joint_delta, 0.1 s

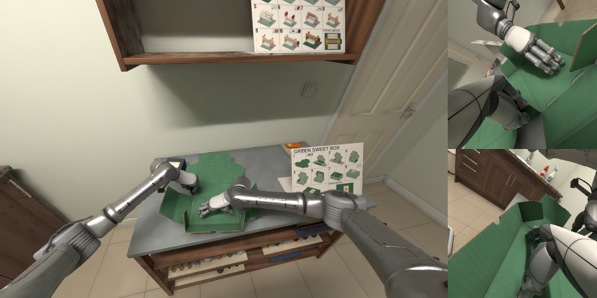R joints 51 33 -75 97 70 -44 -22, 545 21 6, 2 1 -100, 0 100 1, 104, tips 7 -27 125, 25 128 125, 7 129 125, -11 130 121. L joints 36 35 -37 91 68 -63 -57, 677 156 59, 30 1 -95, -1 100 1, 0, tips 17 -41 134, 25 -55 135, 6 -56 134, -11 -55 132. Torso joints 802. Base. Camera 139 -3 716, 81 -2 -59, -3 -100 0

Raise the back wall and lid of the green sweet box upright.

R495491495473520506474500t500500501i500501500m496498503r500499499 L455512499569434539515500t501484494i498508496m501502498r499504498 T499 B500500500
